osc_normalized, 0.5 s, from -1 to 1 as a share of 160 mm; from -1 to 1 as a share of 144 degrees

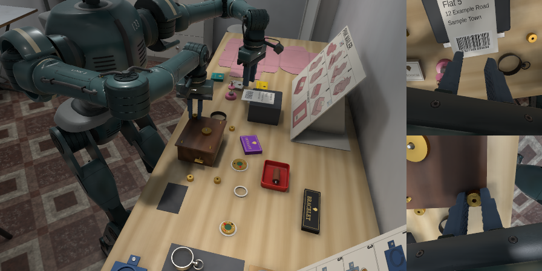R 283 130 82, 0 -1 -100, -84 -55 1, 18. L 338 357 134, 1 -1 -100, 4 -100 1, 30. Base. Camera 804 -472 646, -48 60 -63, 77 64 2

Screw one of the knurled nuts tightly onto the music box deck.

[0.000, 0.000, 0.000, 0.000, -0.004, -0.206, 1.00, 0.000, 0.000, 0.000, 0.000, 0.000, 0.000, 0.46, 0.000, 0.000, 0.000]
